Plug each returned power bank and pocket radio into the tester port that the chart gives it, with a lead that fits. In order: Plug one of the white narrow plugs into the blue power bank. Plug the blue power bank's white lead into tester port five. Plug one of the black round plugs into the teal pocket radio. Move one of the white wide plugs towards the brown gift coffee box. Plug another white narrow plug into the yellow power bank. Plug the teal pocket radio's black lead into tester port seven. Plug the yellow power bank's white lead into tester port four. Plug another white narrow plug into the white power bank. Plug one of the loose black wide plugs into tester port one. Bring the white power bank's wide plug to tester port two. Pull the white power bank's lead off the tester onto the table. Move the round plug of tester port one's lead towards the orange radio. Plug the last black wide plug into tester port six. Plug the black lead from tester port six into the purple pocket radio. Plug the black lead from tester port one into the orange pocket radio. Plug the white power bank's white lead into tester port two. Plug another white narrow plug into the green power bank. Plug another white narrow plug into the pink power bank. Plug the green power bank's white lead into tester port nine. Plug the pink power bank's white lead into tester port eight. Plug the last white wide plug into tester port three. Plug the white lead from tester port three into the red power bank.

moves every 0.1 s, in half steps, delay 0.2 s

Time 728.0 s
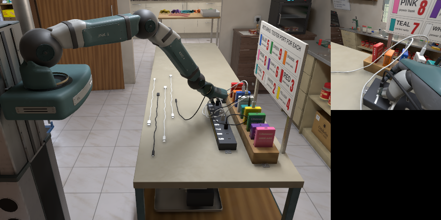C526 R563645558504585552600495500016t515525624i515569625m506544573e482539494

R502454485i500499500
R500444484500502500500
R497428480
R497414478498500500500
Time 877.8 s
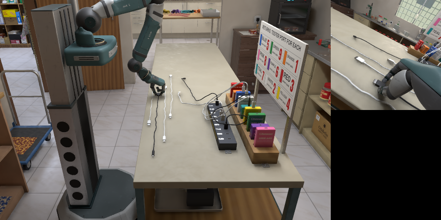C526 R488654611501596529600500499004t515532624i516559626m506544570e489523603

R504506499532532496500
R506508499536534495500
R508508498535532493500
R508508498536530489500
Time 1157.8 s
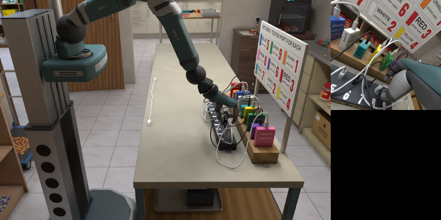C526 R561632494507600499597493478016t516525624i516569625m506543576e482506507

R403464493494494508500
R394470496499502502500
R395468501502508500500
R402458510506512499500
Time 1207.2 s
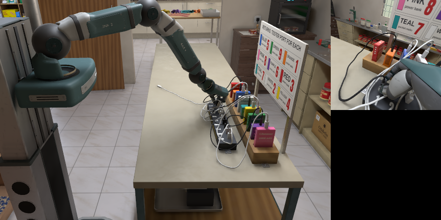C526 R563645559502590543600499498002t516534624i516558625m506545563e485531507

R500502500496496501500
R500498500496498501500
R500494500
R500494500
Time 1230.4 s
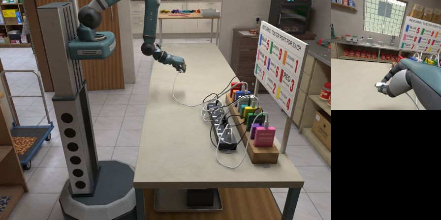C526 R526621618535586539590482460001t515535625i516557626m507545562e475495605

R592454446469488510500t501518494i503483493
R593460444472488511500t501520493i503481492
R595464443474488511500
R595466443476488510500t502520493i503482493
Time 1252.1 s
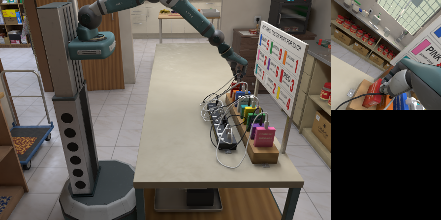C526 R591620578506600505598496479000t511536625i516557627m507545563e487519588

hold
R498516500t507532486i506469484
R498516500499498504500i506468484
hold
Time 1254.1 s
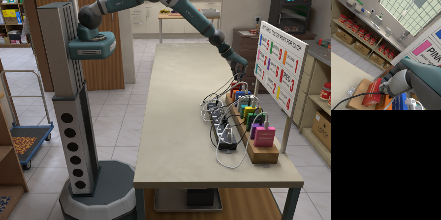C526 R590620578504600503598496482000t513536625i520557627m507545563e487518588

hold
Rt504518494i503482493
Rt504520493i503480492m499500501
Rt504518494i502482493
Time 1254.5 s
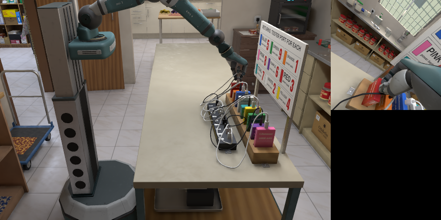C526 R590620578504600503598496482000t513536625i517557627m507545562e487518588

R500502500t504517495i501483494
R500504500t504520493i501480492
R500508498502502500500t504523492i503477491
R499510496504504499500t504526490i501475489
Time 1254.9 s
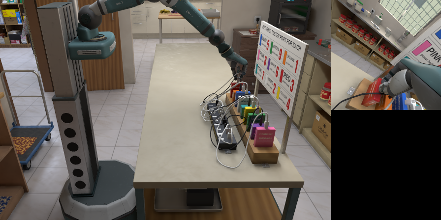C526 R590620578504600503598496482000t513536625i519557627m506545563e487518588

R501510496504506499500t504521491i500483491
R501510498504506499500t507522490i502484491
R503512497t508522489i503483490
R503512497502502500500
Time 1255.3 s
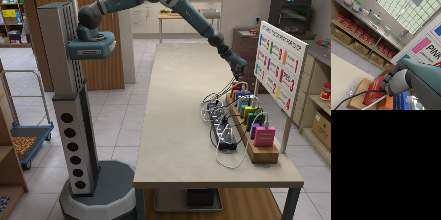C526 R590621578505600505597496478000t509545622i518543622m506546563e487519588

Rt509522490
R504510499
hold
hold
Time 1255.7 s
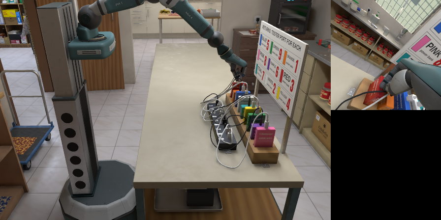C526 R590621578506600506597496477000t508545622i518542622m506546562e487519588

Ri502489493
Ri501493496
R506504500
R504492501
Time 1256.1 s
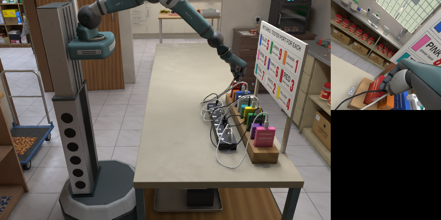C526 R590622577505600506597496477000t509547621i520535618m506546563e487519588

R506486500i502493495
hold
hold
hold
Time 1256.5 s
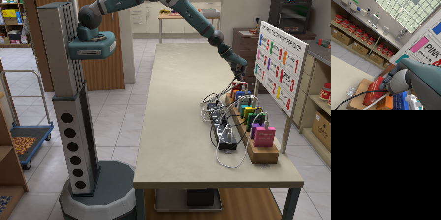C526 R590620577505600506597496477000t509551620i520536618m506546563e487518588

R500500500t509515493
hold
R500500500t508510496i501497499m501500498
R500494500t507502501i500505502
R500492500t506494504i499511504m500501497
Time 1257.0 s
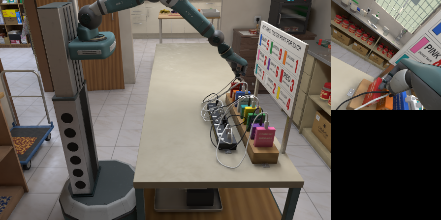C526 R590620578505600506597496477000t509551620i520536618m506546563e487518588

Rt505494504i499511504m500499500
R500498500t505494503i500510504m500498503
Rm500498505
Rt505495502m500499505
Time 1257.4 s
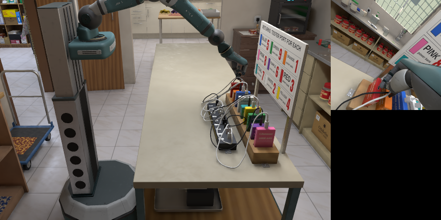C526 R590619578505600506597496477000t508549622i519541620m507546561e487518588

R500496500
R500484502t504495502i501508503m500499503
R501474504
R501470506t503495502
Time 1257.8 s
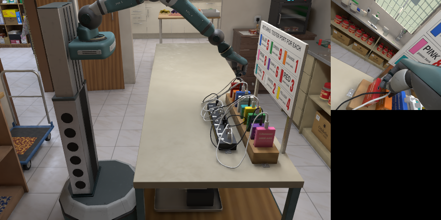C526 R590618578505600506597496477000t508549622i519542620m506544566e487517588

R501476504
R500486502i501506503
Rt502495501m500500501
hold
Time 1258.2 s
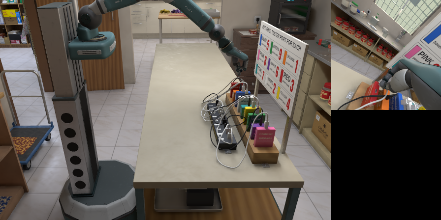C526 R591612578506600506597496477000t509548623i520545621m507544567e485514588

Ri501504502
R502498501496494501500t502496501i501504501m500500501
R504496501486480501500t502492502i501507502m500500502
R507496502476468504500t501486502i499514502m500500505
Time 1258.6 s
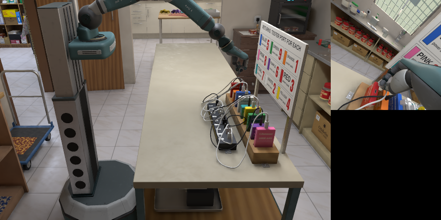C526 R591612579505600506597496478000t509545623i521548623m506544568e485514589

R509494502472464505500t502484501i498516501m500500506
R509494502472464503500i497512500
R507494502472462503500t502494500i497506500
R505496503474468504500t502498500
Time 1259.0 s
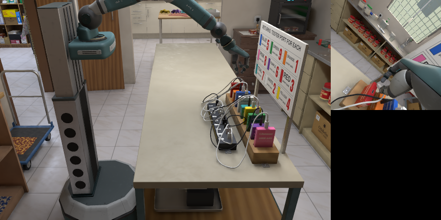C526 R592611578503599489600497501008t511530625i520563625m506543573e486515590

R504496501486482501500i498500501
Ri498500500
Rt501500500
hold
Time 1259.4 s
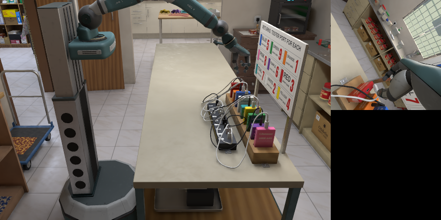C526 R593610578505597476598500520013t513527625i517567625m506544574e486516590

hold
R500500494513518501500t501499500i499501501
R499500488525534502500
R500500485530542503500
R500500485530542503500
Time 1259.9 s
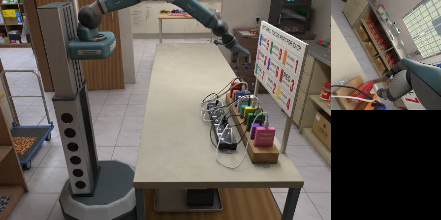C526 R593610578503598482599499512014t514526625i516568626m506544574e487516589

R500500485529542501500
R500498485529542501500
R498500484529542501500
R498502484527542501500
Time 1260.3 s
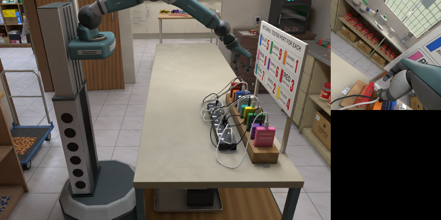C526 R593610576499600504598502480015t515526625i515568626m507544574e487518587

R498502484527542501500
R497502486527544501500
R497504486527544501500
R497506486527544501500
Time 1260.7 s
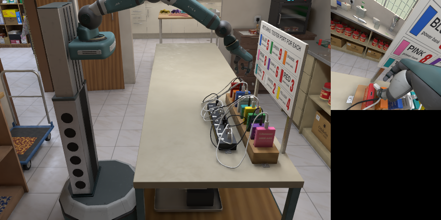C526 R593611573502597525587510451015t515526625i515568626m507544574e487518585

R497512488525544502500
R498516490523540500500
R501522496516526500500
R502528501506512500500
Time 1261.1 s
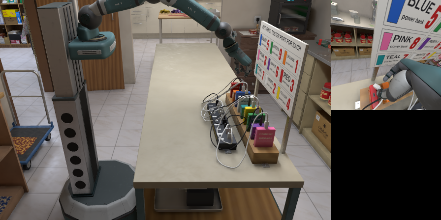C526 R593612572512590541567523429015t515526625i515568626m507544574e487520584

R503530505
R504526507500500500500
R504520507
R502518508500498500500
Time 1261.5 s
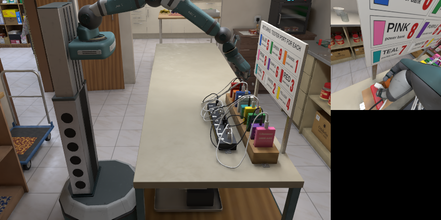C526 R594618572516588545560527425015t515526625i515568626m507544574e488524584

R501510504
hold
R500500500
hold
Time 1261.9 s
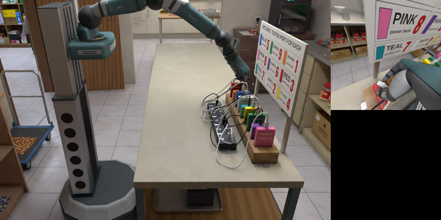C526 R594621573515588545561527425015t515526625i515568626m507544574e489526584

Rt500506500i500493500
hold
Rt500506500i500492500
Rt500505500i501492500
Rt500505500i501492500
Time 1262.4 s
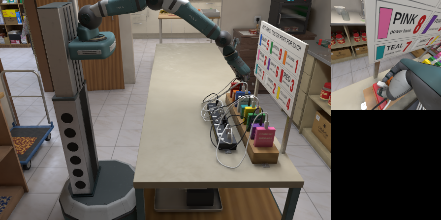C526 R594621573515588545561527425007t515531625i515562626m507544574e489526584

Rt501502499i501496498
Rt501506498i501493497m500500498
Rm500500497
Rt500508498i501494498m500500497
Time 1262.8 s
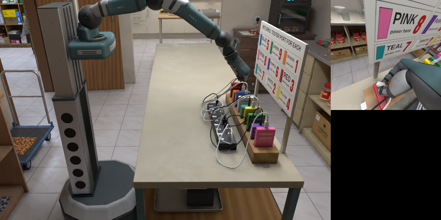C526 R594621573515588545561527425003t515532625i516557626m507544574e489526584

Rt500507498m500500497
Rm500500497
hold
Rm500500497
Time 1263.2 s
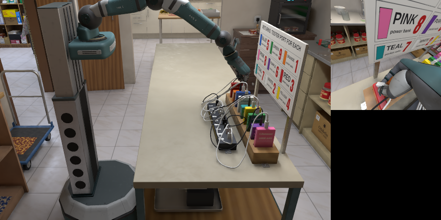C526 R594621573515588545561527425002t515533624i516557626m507544570e489526584

hold
hold
hold
hold
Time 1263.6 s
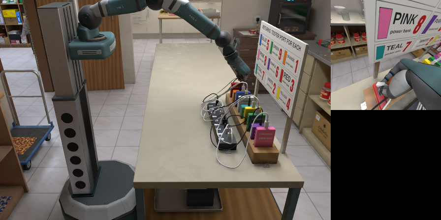C526 R594621573515588545561527425002t515533624i516557626m507544567e489526584

hold
R500488500492486500500t501510497i501490497m500500499
R502478500483472498500t502514496i502486495m500501498
R502478500479464499500m500500497
R500486502475460500500m500500497
R500492502475458500500m500500498
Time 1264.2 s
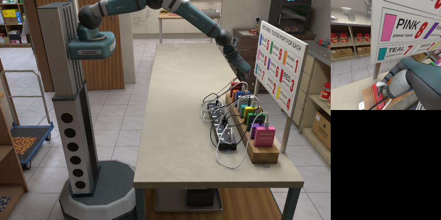C526 R594618573510591539571521432001t515534624i516557626m507545566e489524584

R501494504475460498500
R501496504475460498500
R501498504473460499500
R501498504473460500500
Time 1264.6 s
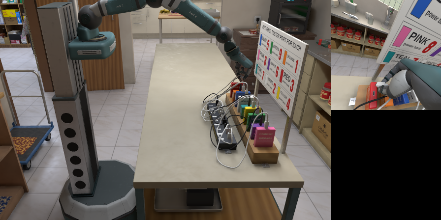C526 R594617573501597522588509454001t515534624i516557626m507545563e488523585

R501496504473460500500
R499496504473460499500
R499498504475462498500
R499498502484476500500
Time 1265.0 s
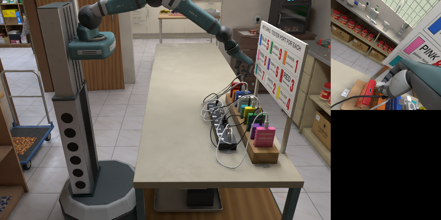C526 R594616573498600502598503482001t515534624i516557626m507545563e488522586

hold
hold
R489506507506506507500t502515495i503484494
R481512515509510512500t502517494i503483493
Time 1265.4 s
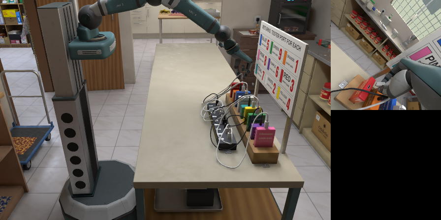C526 R594616573498600491600501496001t515534624i516557626m507545563e488522587

R486514512507508511500i503482493
R495512503
R500508500
R502504500
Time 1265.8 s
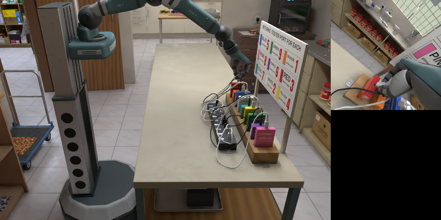C526 R591619575492600496599508491001t515535624i516556626m507545563e489523587

R500504500
R500506500
hold
R500502500500500500500
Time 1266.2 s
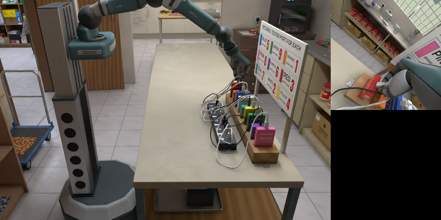C526 R591619575492600497599508491001t515535624i516556626m507545563e489524587

R500502500
hold
hold
R500500500
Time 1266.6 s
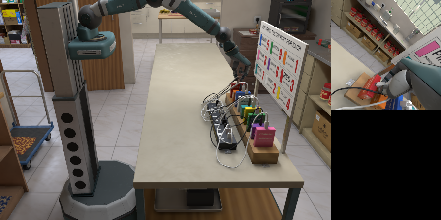C526 R591619575492600497599508491001t514535624i516556626m507545563e489524587

R500498500
hold
R502498500
R502500500
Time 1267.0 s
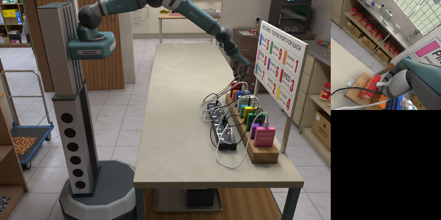C526 R591619575492600497599508491001t515535624i516556626m507545563e489524587

R502504500
hold
R500504500
R500504500
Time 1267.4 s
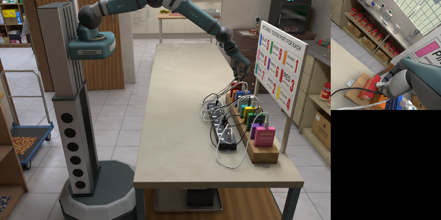C526 R591619575492600497599508491001t514535624i516556626m507545563e489524587

hold
hold
Rt502513496i503485494m500501499
Rt502511497i502487496
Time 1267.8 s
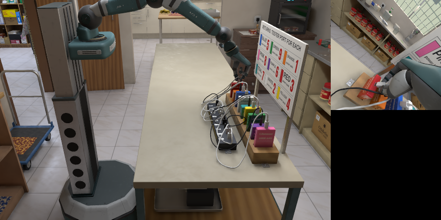C526 R591620574492600497599508491001t514535624i516556626m507545563e489524587

R499502504t502509497i502489496
R500502508t502508498
R499500511i502490497
R499502511500498500500t502508498m500499501
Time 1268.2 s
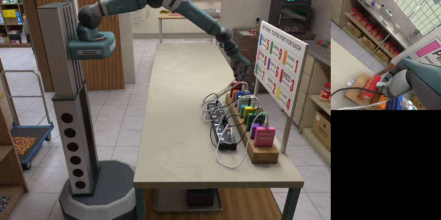C526 R591620575492600497599508491002t514534624i516556626m507546562e489524587

R500500510t502508498i501492497
R500502510t502507498i501492497
R500502508m500500501
hold
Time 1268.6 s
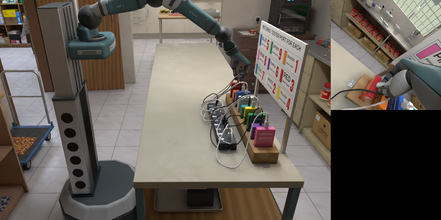C526 R591619577492600497599508492002t514534624i516556626m507545563e489523588

Rm500500502
Ri501493498
hold
R499502502500500498500t501507499
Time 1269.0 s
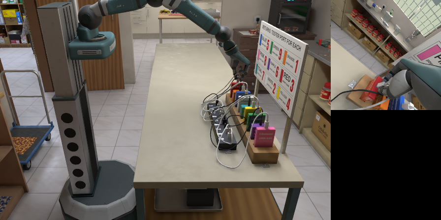C526 R591619577492600497599508492002t515533624i516556626m507545565e489523588

R497502505501500496500
R497502505500500494500
R497502505499500494500
R499502502499500496500
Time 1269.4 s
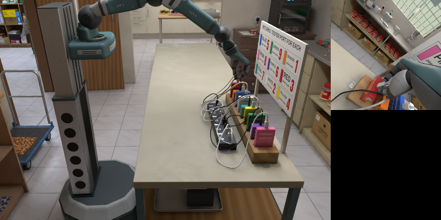C526 R591619578494600497600506492002t514533625i516556626m507545565e488522588

hold
hold
Rt501509497i501490497m500499501
Rt502515495i502484494
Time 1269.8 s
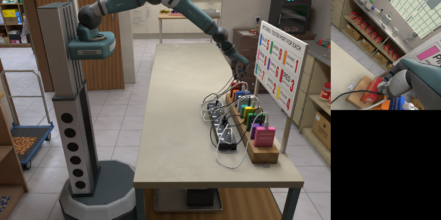C526 R591619578497600496600503492002t514533625i516556626m507545565e488521589

R502502500t503522492i504477491m500500499
R504502499t503522492i504477490m500501498
R501502498
R501504496t503522492m500501498
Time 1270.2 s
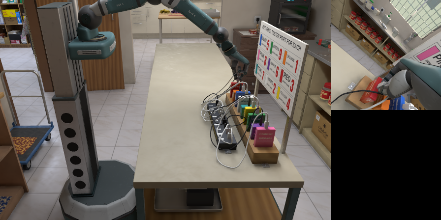C526 R591619578497600496600503492001t514534624i517555626m507544565e488521589

R501506496502502500500
R499506496502504500500
R499506496
R500506498
